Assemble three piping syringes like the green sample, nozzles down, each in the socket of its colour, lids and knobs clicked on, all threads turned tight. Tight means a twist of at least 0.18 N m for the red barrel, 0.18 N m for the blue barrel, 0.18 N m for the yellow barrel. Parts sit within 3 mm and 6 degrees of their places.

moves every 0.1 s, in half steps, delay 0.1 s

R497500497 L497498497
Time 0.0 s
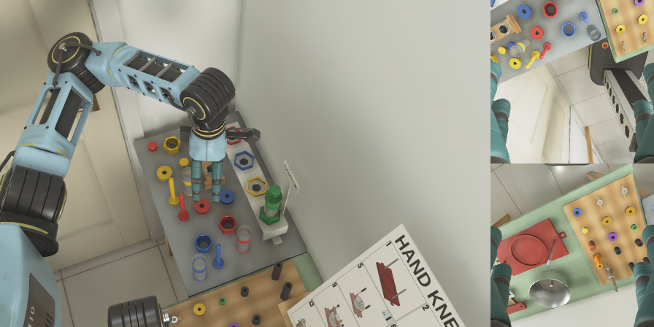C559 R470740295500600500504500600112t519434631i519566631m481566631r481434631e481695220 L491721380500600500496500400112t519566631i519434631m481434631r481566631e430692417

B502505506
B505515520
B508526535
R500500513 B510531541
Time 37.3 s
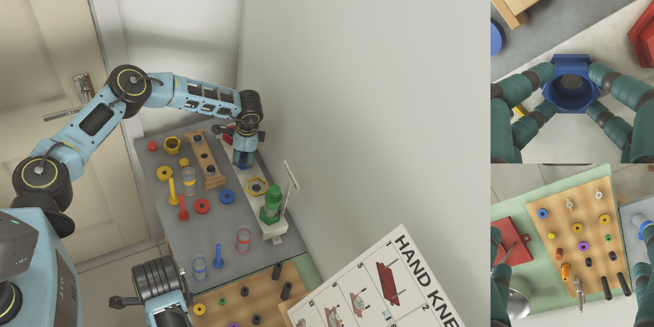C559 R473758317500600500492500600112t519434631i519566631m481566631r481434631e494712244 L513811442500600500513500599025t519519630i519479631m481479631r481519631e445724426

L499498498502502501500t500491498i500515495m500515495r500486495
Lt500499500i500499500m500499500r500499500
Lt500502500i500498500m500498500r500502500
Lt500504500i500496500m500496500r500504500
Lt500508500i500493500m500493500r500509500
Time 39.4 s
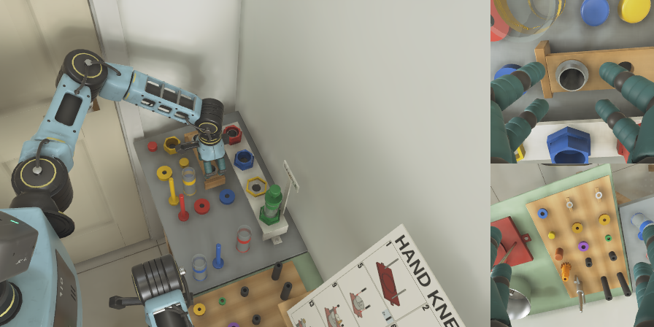C559 R473758317500600500492500600112t519434631i519566631m481566631r481434631e494712244 L490811435500600500470500595043t519530631i519470631m481470631r481530631e421721433

L499500498t500496500i500505500m500505500r500495500
L499512498
L499522498t500496500i500505500m500505500r500495500
L499526498t500496500i500505500m500505500r500495500
L498522499t500496500i500505500m500505500r500495500
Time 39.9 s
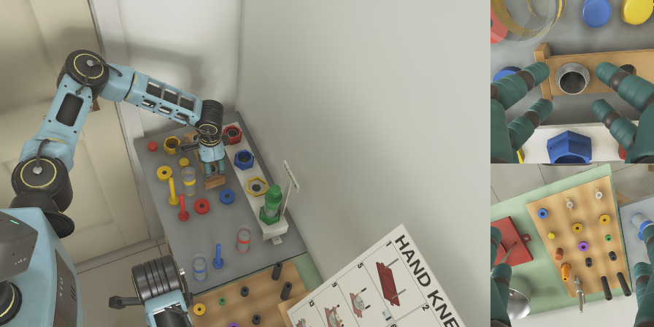C559 R473758317500600500492500600112t519434631i519566631m481566631r481434631e494712244 L490813435500600500470500595036t519526631i519474631m481475631r481526631e422721432

L499514498t500496500i500505500m500505500r500495500
L499506498500500500500t499496500i500505500m500505500r500495500
L499502498t499496500i500505500m500505500r500495500
Lt500496500i500505500m500505500r500495500
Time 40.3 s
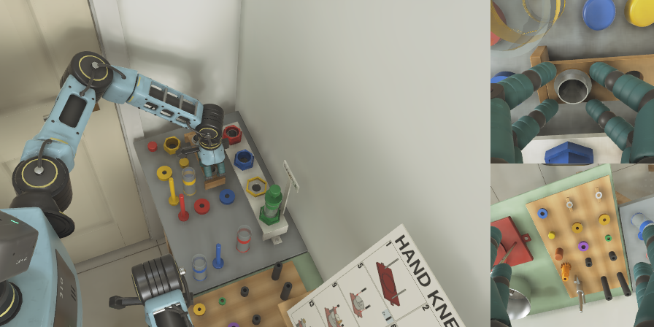C559 R473758317500600500492500600112t519434631i519566631m481566631r481434631e494712244 L490816435500600500470500595025t519521631i519480631m481480631r481520631e424722432

Lt500496500i500505500m500505500r500495500
Lt500496500i500505500m500505500r500495500
Lt500496500i500505500m500505500r500495500
Lt500496500i500505500m500505500r500495500
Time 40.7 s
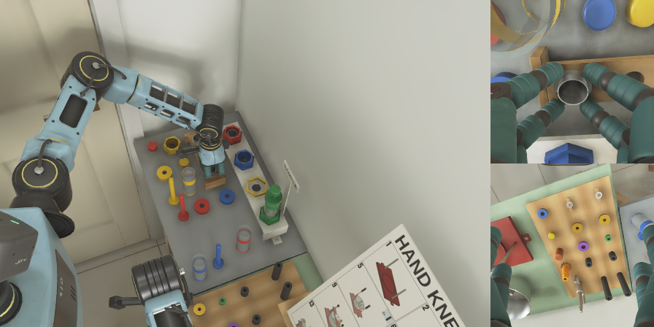C559 R473758317500600500492500600112t519434631i519566631m481566631r481434631e494712244 L490816435500600500470500595014t518516631i519486631m481486631r481514631e424722432

Lt500496500i500505500m500505500r500495500
Lt500496500i500505500m500505500r500495500
Lt500496500i500505500m500505500r500495500
Lt500496501i500501500m500501500r500499500
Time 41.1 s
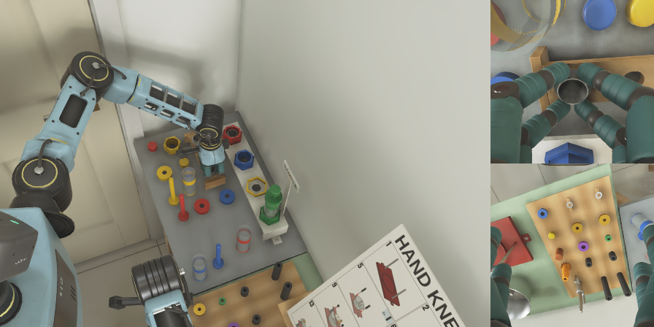C559 R473758317500600500492500600112t519434631i519566631m481566631r481434631e494712244 L490816435500600500470500595005t518511631i519490631m481491631r481510631e424722432

Lt500498499i500505498m500504498r500495498
Lt500496497i500510495m500509495r500490495
Lt500493496i500514493m500514493r500486493
L498496499
L498486499
L499470498
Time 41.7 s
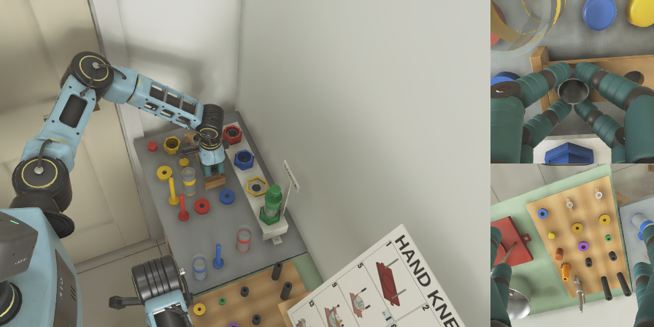C559 R473758317500600500492500600112t519434631i519566631m481566631r481434631e494712244 L490816435500600500470500595002t519509630i519491631m481492631r481510632e424722432

L499440498
L501414498
L506392500
L520380504
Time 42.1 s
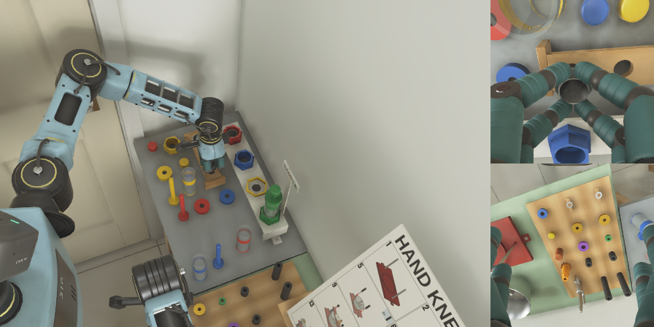C559 R473758317500600500492500600112t519434631i519566631m481566631r481434631e494712244 L490808435500600500470500595002t520509630i519491631m481493631r481510632e420720433

L547386512499496502500
L573404520499492502500
L599440526499488502500e598486488
L607480526500486500500e613488478
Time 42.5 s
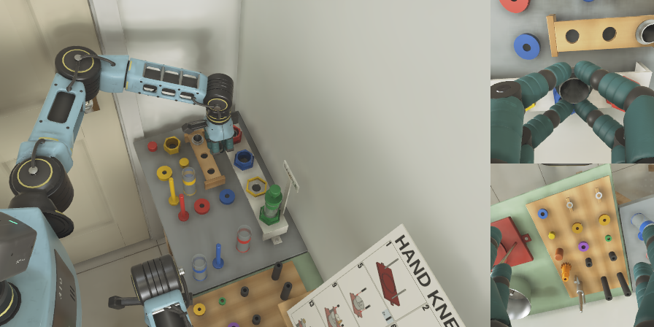C559 R473758317500600500492500600112t519434631i519566631m481566631r481434631e494712244 L497788437500600500468500595001t520509630i519492631m481494630r481510632e422718433

L584534521e597500475
L548578512502494499500e574516476
L519596506
L504590501
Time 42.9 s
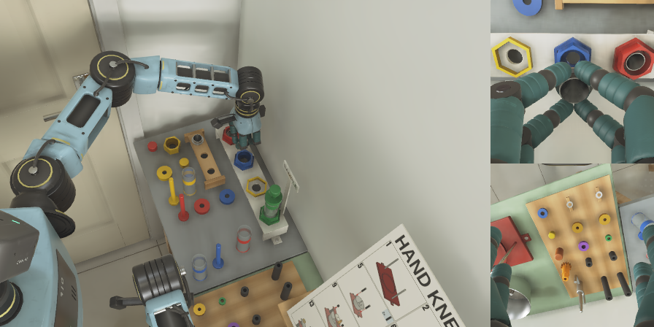C559 R473758317500600500492500600112t519434631i519566631m481566631r481434631e494712244 L513792441499600499462501593002t520509630i519492631m481494630r481510632e439718429

L498572499
L497552497
L497530497
hold
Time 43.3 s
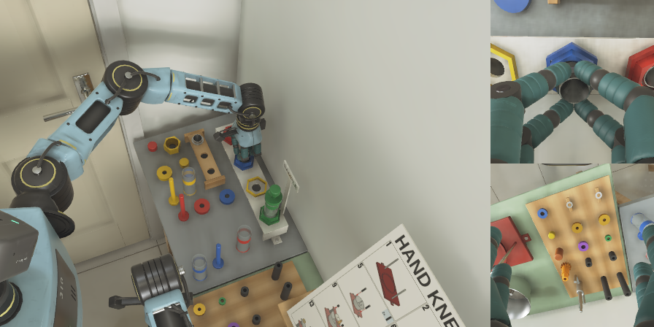C559 R473758317500600500492500600112t519434631i519566631m481566631r481434631e494712244 L513805442499600499462500592002t520509630i519491631m481494630r481510632e444722427

hold
hold
hold
L497498497501500498500
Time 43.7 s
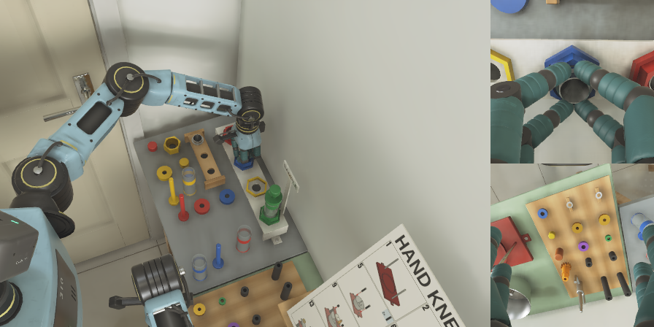C559 R473758317500600500492500600112t519434631i519566631m481566631r481434631e494712244 L513807442500600500462500593002t520509630i519491631m481494630r481510632e444723427

hold
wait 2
Lm500511495
L499498498500502500500t499500499i500506496m500503497r500493496
L499496498t499511500i500491499m500489500r500507499
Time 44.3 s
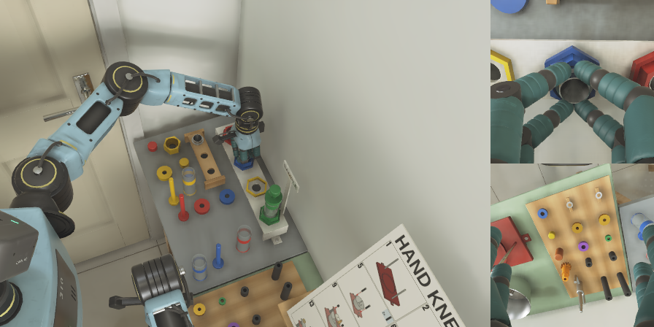C559 R473758317500600500492500600112t519434631i519566631m481566631r481434631e494712244 L513807442500600500462500592002t520509630i519491631m481494630r481510632e443723427

L499496498500500500500t499518501i500481500m500479501r500517500
Lt499517501i500480500m500478501r500519500
L497496497i500486501m500486501r500514500
L489490501i500494500r500506500
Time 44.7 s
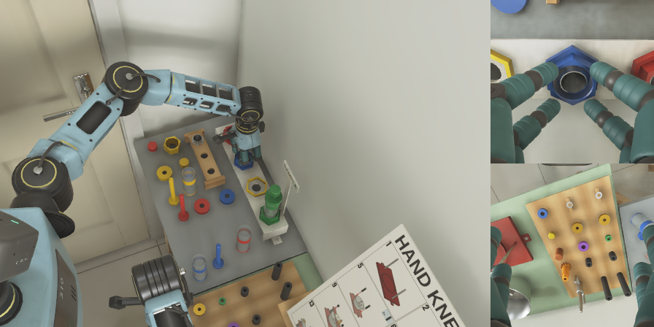C559 R473758317500600500492500600112t519434631i519566631m481566631r481434631e494712244 L513807442500600500462500593031t519524631i519478631m481478631r481522631e443722427

L477482506502496501500m500498500
L454478513500492500500
L429478520500486500500
L408480529500478500500
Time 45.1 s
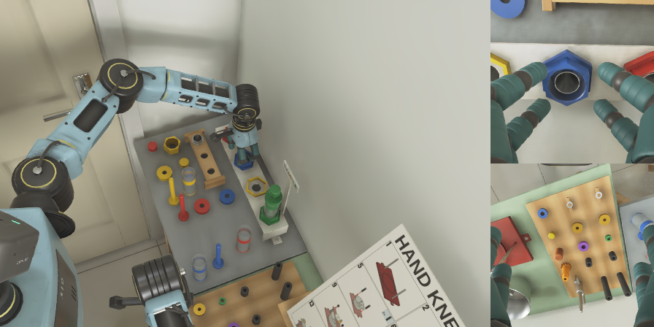C559 R473758317500600500492500600112t519434631i519566631m481566631r481434631e494712244 L510805443500600500460500592040t519528631i519472631m481472631r481528631e439721428

L393484535500472500500
L387490537499468502500
L384496538498466501500
L385506536498466501500
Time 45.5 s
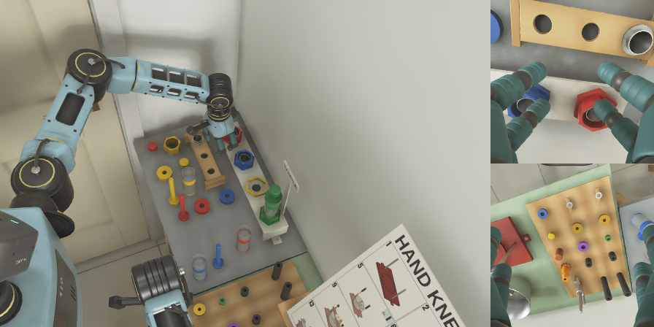C559 R473758317500600500492500600112t519434631i519566631m481566631r481434631e494712244 L493802449501600501447500585041t519528631i519472631m481472631r481528631e422720433

L385516536499468502500
L392530534499472502500
L403540531500476500500e444500492
L424546525500484500500e464504493
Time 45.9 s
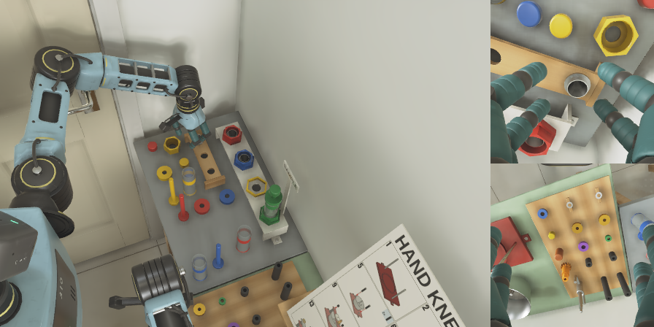C559 R473758317500600500492500600112t519434631i519566631m481566631r481434631e494712243 L473805455500600500432500573041t519528631i519472631m481472631r481528631e406719432

L444548519500490500500e481506494
L466542511500494500500
L480534504
L489520501
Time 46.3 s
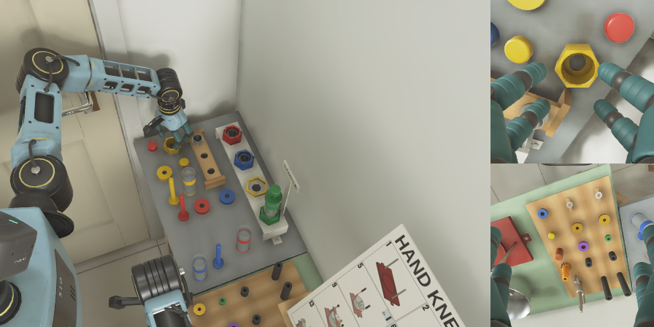C559 R473758317500600500492500600112t519434631i519566631m481566631r481434631e494712243 L463813459501600500426500567041t519528631i519472631m481472631r481528631e402719431

hold
hold
L499498498
hold
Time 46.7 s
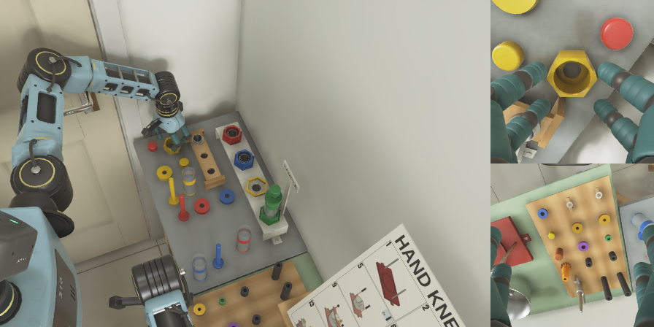C559 R473758317500600500492500600112t519434631i519566631m481566631r481434631e494712243 L461816459500600500426500567041t519528631i519472631m481472631r481528631e402720432

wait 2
L499512498
L499526498
L499530498
L501526498
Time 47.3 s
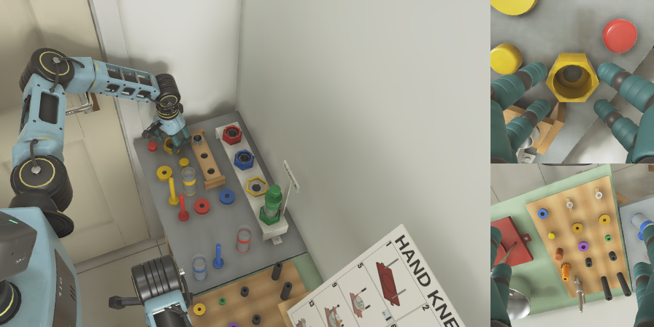C559 R473758317500600500492500600112t519434631i519566631m481566631r481434631e494712243 L462819459500600500426500567041t519528631i519472631m481472631r481528631e404720432

L499516498
L499508498
hold
hold
